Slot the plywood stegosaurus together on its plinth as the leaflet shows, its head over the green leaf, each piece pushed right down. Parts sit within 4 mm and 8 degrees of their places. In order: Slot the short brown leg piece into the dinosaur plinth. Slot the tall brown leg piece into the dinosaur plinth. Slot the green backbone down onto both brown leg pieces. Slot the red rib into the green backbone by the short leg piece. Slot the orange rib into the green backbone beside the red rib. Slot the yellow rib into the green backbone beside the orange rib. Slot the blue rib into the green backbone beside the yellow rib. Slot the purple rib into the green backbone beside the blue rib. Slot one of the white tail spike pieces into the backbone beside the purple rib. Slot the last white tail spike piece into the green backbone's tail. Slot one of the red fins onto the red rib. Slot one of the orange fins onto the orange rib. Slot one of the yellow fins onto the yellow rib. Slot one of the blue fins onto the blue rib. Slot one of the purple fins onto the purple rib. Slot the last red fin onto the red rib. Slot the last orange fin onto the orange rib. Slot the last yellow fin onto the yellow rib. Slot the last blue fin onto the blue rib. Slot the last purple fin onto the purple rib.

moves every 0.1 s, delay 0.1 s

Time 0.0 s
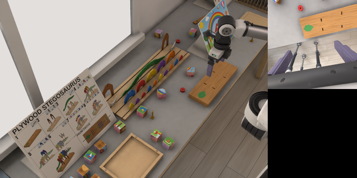C549 R586753497500600501563499578110e672713475

hold
B502501495
B508504481
B516508463
B523511448
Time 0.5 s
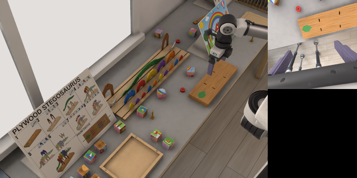C549 R589753501500600501567499574110e674713475

B526513440
B526513440
B523511447
B517508460
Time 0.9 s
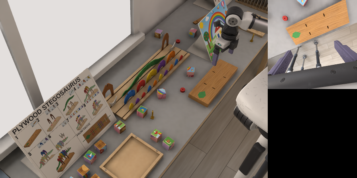C549 R599753514500600501579500562110e679713474

B509504477
hold
hold
hold
